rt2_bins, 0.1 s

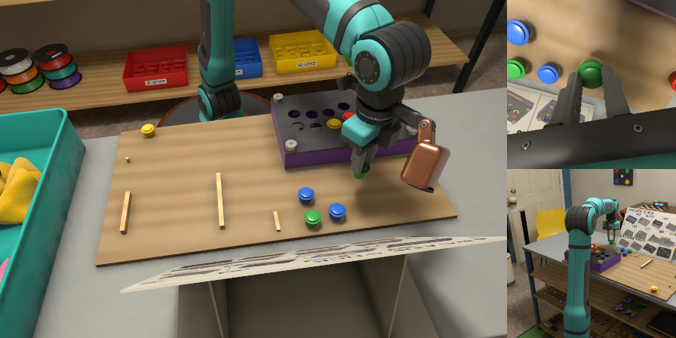R 757 53 109, 0 0 -100, -23 97 0, 23. Camera 1074 -308 610, -61 25 -75, 45 89 -6

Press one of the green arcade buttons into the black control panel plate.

0 110 128 131 127 129 114 229
